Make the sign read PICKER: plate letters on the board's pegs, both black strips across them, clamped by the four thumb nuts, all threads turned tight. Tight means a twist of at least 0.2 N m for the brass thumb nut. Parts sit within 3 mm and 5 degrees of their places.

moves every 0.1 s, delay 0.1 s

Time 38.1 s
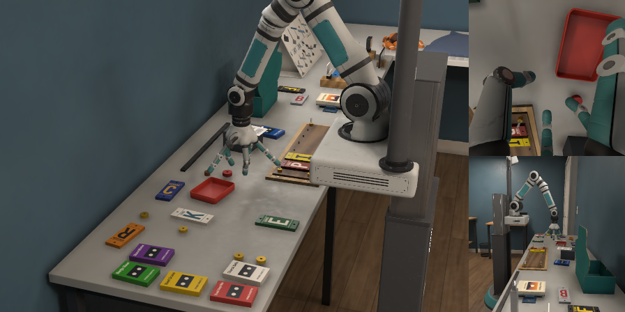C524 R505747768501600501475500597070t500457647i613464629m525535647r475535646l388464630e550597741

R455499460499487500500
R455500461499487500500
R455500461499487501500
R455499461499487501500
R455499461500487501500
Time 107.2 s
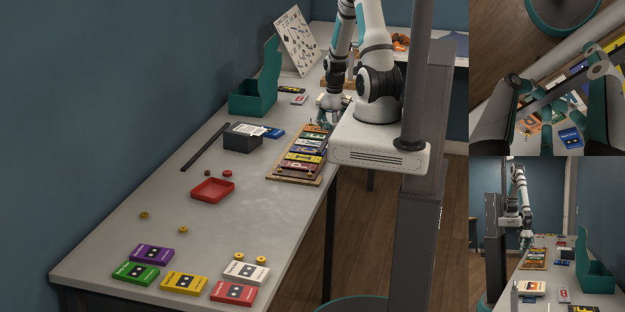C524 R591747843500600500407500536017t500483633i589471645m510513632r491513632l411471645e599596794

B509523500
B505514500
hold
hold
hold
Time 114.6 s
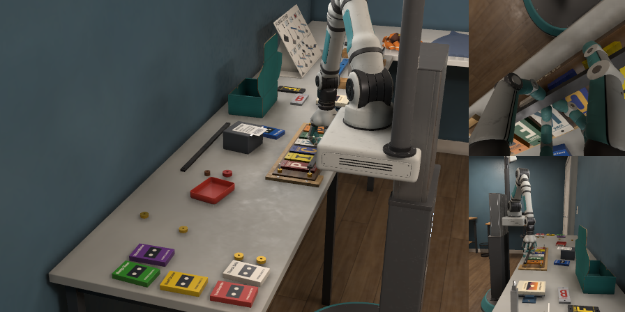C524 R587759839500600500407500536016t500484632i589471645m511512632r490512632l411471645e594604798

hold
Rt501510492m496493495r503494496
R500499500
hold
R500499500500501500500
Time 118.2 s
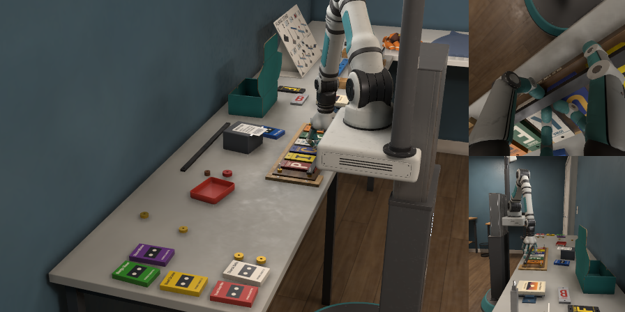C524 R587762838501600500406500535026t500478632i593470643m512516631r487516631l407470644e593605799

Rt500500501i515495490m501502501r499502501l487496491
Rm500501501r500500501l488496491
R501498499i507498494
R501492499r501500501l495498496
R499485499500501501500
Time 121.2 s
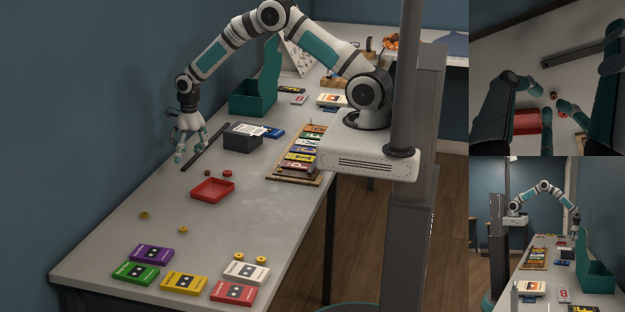C524 R464748805501600500600500491030t500477633i612463629m514519633r487519633l387463629e535622770

R498499500
hold
hold
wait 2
R502499501
hold
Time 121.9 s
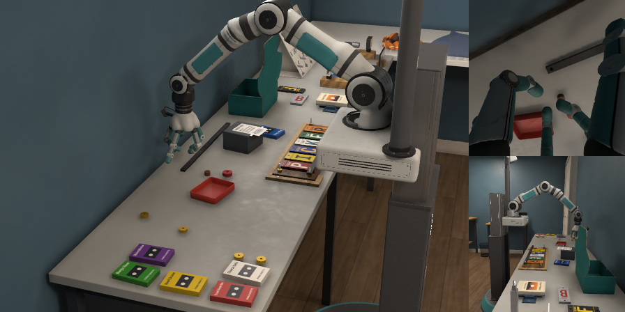C524 R462748805500600500599500486030t500477633i612463629m514519633r487519633l387463629e535622770

R502499501
hold
hold
hold
R509499508500501500500
R517499518500502500500
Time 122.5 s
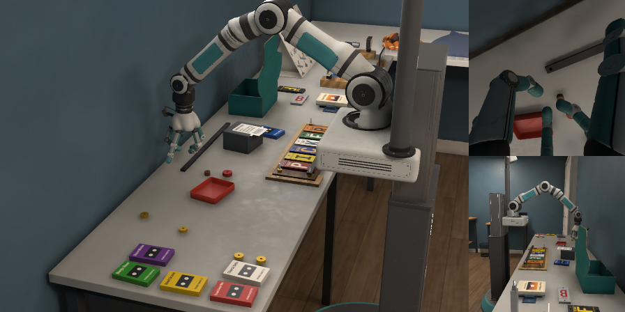C524 R463748805500600500599500486030t500477633i612463629m514519633r487519633l387463629e536621771

R527499529500504500500
R534499538499505500500
R535499546499505500500
R531500552500506500500
R521500557501506500500
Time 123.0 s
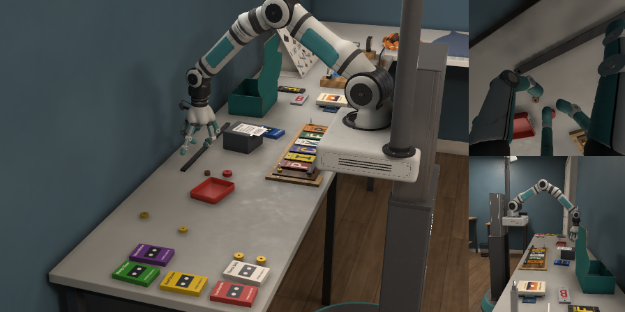C524 R478748825500600499598500478030t500477633i612463629m514519633r487519633l387463629e544620782

R510500560500506500500
R500504560500506500500
R494511557501506500500
R493525545501505500500
R495538532501504500500
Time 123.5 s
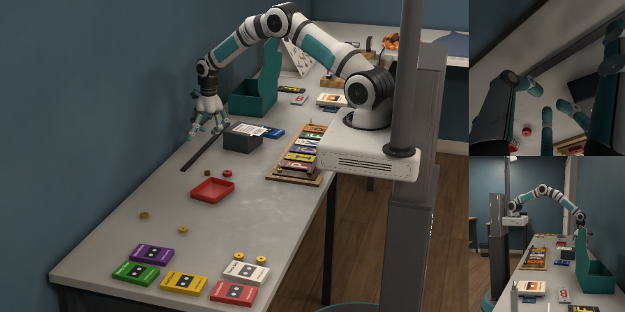C524 R481751857500600499594500467030t500477633i612463629m514519633r487519633l387463629e544639797

R497540516
R499533505t500502500m499499500r501498499
R500521500t500505500m497496500r503495499
R500513499
Rt500505500m497496500r503496500
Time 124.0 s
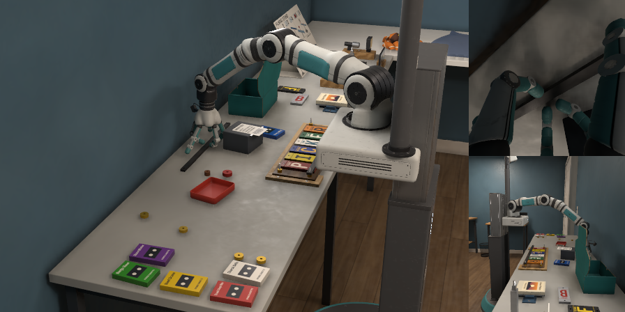C524 R480769863500600500594500465024t500480633i612463629m512517633r488516632l387463629e542655801

R501502498t500499500m497496500r503496500
R501502498m497496500r500500501
Rt500502499m499499499r501499499l501500501
Rt500508496i496501504m498498497r502497497l503501503
Rt500511493i494502505m497495495r504494495l506502506
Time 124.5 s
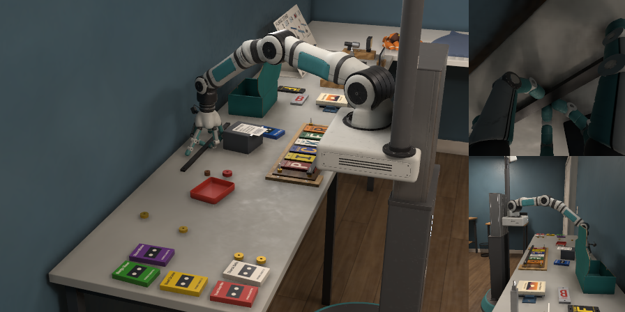C524 R480769863500600500594500465018t500482632i612463629m509513632r491513632l387463629e542655801

Ri494502505m496494495r504493495l507503507
Rt500509494i494502505m496493495l507503506
Ri494502505m497493495l507503506
Rr503492495l508503506
hold
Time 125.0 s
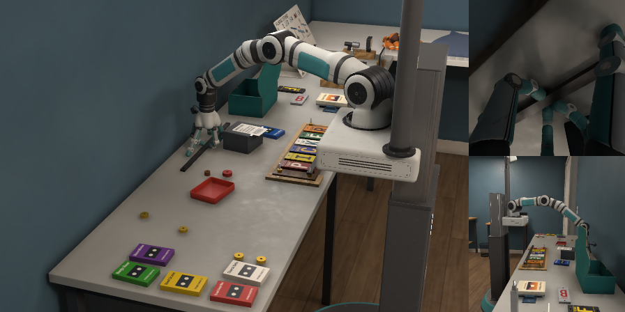C524 R479769863499600500594501465017t500484632i608465633m509514632r492514632l392465634e542655801

hold
R502494499
R502485499
R501471499500500499500i494502505m498492495r502491494l506502504
R502459498i494502504l507502504
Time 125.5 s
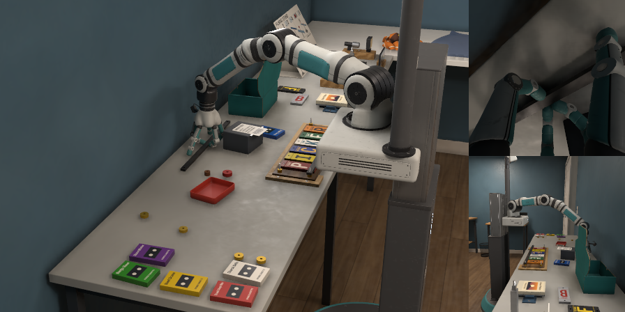C524 R480766863500600500594500465017t500484632i603466637m509514632r492514632l399467639e542650800

R510449497i494502504l507502504
R521447496i497501502m499492495l507502504
R537459494i496501502l506502503
R551475491
R558488489r501491494l504501502
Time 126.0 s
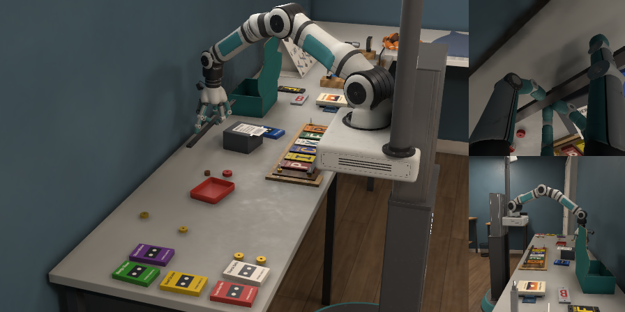C524 R492743861500600500594500465017t500484632i596469642m509514632r492514632l408470644e552624796

R560495489i497501502m499491495
R561499489i496501502
R560498489
R560498489i499501500m500491495r501490494
R560499489i499501500
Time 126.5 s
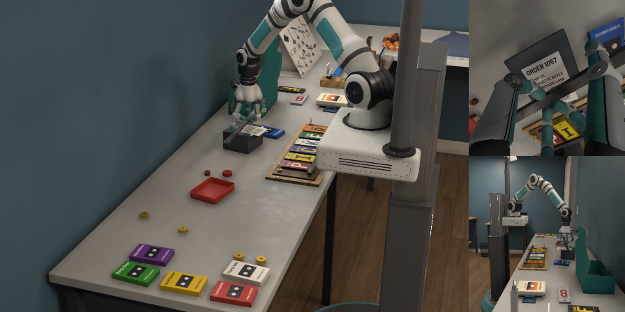C524 R524741855500600500594500465017t500483632i591470645m509514632r491514632l411471645e568608792

R560503489i498501501
R559507489
R554513490
R547517492
R534517494
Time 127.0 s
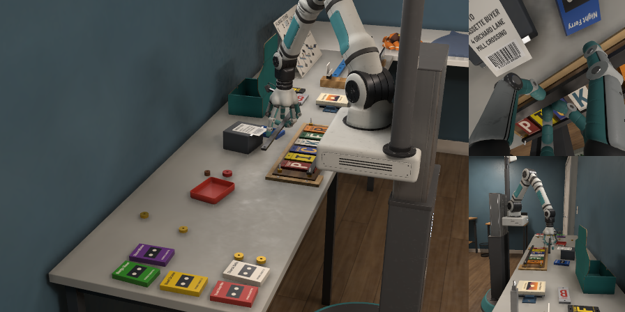C524 R555746849500600500594500465016t500483632i589471645m509514632r492514632l411471645e581602792

R522513495500500499500
R511506497m501491495r500490494
R504501498
hold
hold
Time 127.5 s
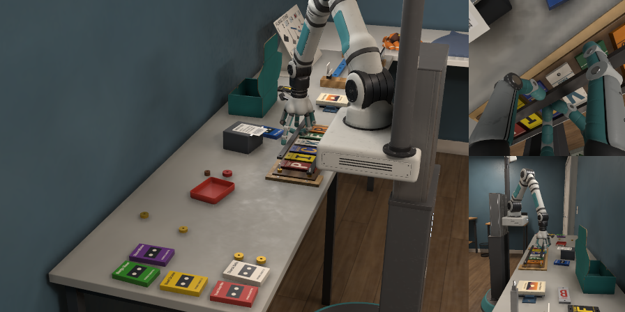C524 R563751847501600500594499465017t500483632i589471645m509513632r491513632l411471645e583603794

hold
hold
R500498499
hold
Rm502491495r499490494
R500499499
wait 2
R500505500
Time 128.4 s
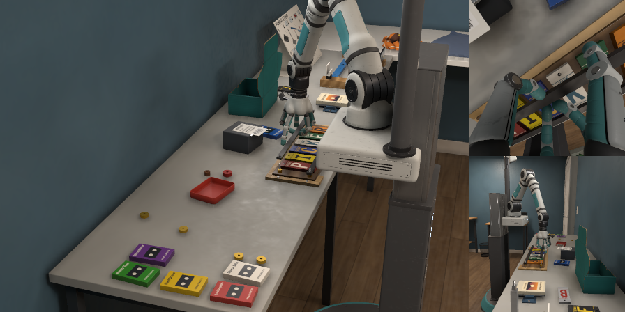C524 R563751847501600500594499465017t500483632i589471645m510513632r491513632l411471645e583603794

R500512501
R500514501
R500511500
R500508499500500501500
R501506499
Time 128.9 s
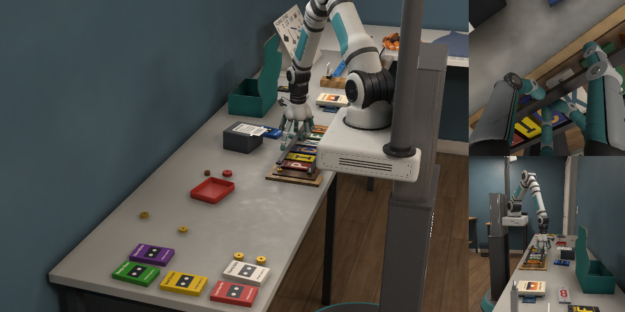C524 R563757848500600500594500465017t500483631i589471645m510513631r491513631l411471645e581607798

R501506499
R500503499
hold
hold
R500501499501500500500
R500504499
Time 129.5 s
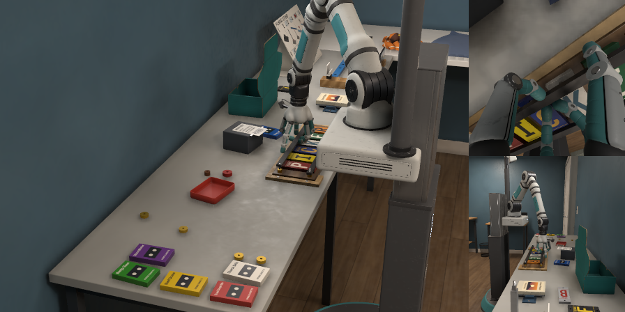C524 R563759848500600500594500465017t500483631i589471645m510513632r491513632l411471645e581609799

R500506499
R500506499
R500503499
hold
R500499499
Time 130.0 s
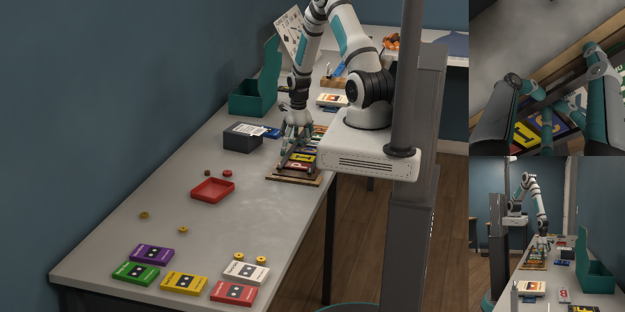C524 R563762848500600500594500465017t500483631i589471645m511513632r491513632l411471645e580610801

hold
R500500499t500506497m499494497r500492496
Rt500502499m500498499r500497499
R500499499t500499500m501500500r500501500
Rm501501500
Rt500500499r499501500
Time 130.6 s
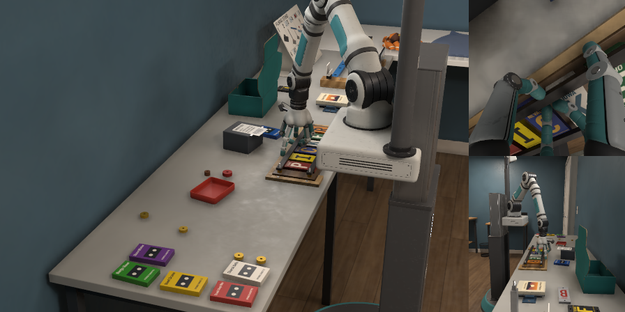C524 R563762848500600500594500465018t500482632i589471645m511513632r491513632l411471645e580610801

Rt500500499m501501500r498501500
Rt500497499m502503500r497503500
Rt500496499m502503500
hold
Rt500499500i502499499l498500499
hold
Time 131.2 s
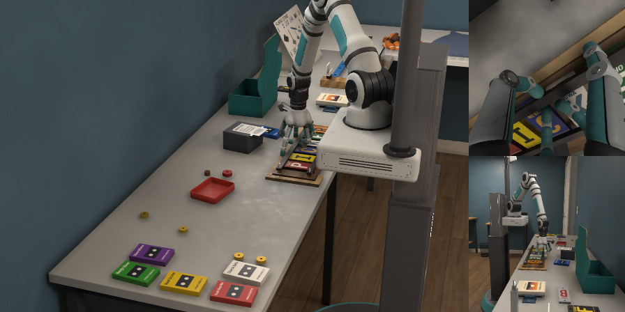C524 R563762848500600500594500465027t500478631i591471645m513517632r488517632l410471645e580610801

Ri504499498r499501500l496499498
R501498499t500500501i513496492m500501500l488496493
R501494499i515495490l485495491
R500488499t500499501i516495489m500501501r499501501l485495490
R500479499i511496492l488496491
R499471497i508497494
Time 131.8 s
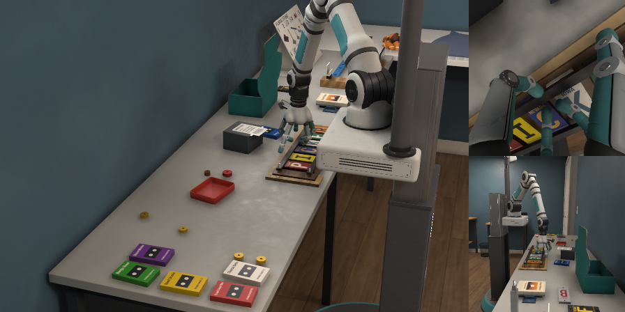C524 R563755847500600500594500465029t500477632i610464632m513518633r487518633l391465633e581607798

R496466492l495498496
R493467488
R492477487i502499498
R493488486
R495496491
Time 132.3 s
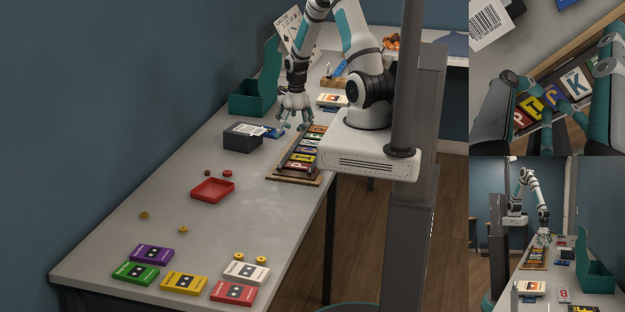C524 R559743842500600501594500465029t500477632i612463630m513518633r486518633l388464630e582598787

Ri501500499
hold
hold
Rm500501500r500501500
Rt500492507i498501502m505507506r495507506l503501503
Rt500473515i490503508m517523515r483523515l512504509
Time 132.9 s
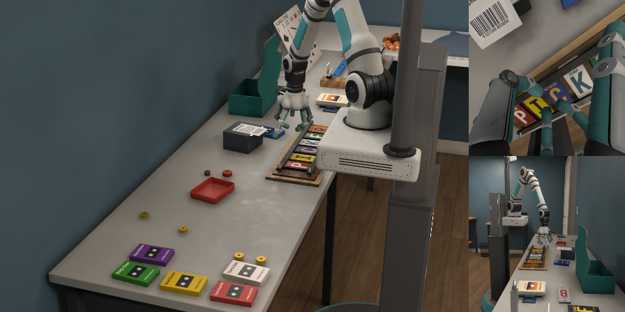C524 R559743841500600500594500465030t500477633i611464631m513519633r486519633l388463629e582598787

Rt500454516i480506513m530541516r470541516l521507515
Rt500448508i477507513m531542508r469542508l523507514
Rt500462500m525534499r476534499l517505509
Rt500477496i492503504l509503504
hold
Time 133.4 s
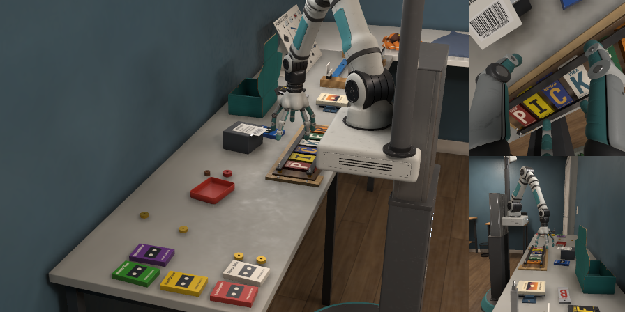C524 R559743841500600500594500465151t500417648i587471645m549568648r451568648l412471646e582598787

Rt500495499m502503499r498503499
Rt500499500r499500500
R507499497500497500500t500513500i496501500m498497500r502497500l504502500
R517499493500491500500i493502500m496494500r505494500l508503500
R525500483500482500500t500511500i490503500m494492500r506492500l510503500
